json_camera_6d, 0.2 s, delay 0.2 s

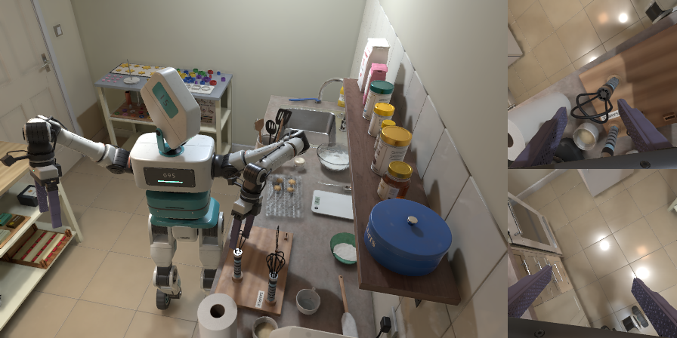R -629 143 1056, -4 95 30, -69 -25 68, 128. L -50 250 1207, -21 91 37, 47 -24 85, 80. Base. Camera 1193, 4 -79 -61
{"right": {"position": [-0.629, 0.143, 1.056], "rotation": [-0.721, 0.179, -0.670, -0.692, -0.247, 0.679], "gripper": 0.128}, "left": {"position": [-0.050, 0.250, 1.207], "rotation": [-0.857, -0.350, 0.379, 0.473, -0.237, 0.849], "gripper": 0.080}, "base": [0.000, 0.000, 0.000]}

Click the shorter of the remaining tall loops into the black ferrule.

{"right": {"position": [-0.628, 0.144, 1.056], "rotation": [-0.721, 0.179, -0.670, -0.692, -0.248, 0.678], "gripper": 0.128}, "left": {"position": [0.012, 0.287, 1.228], "rotation": [-0.908, -0.276, 0.316, 0.390, -0.280, 0.877], "gripper": 0.080}, "base": [0.000, 0.000, 0.000]}
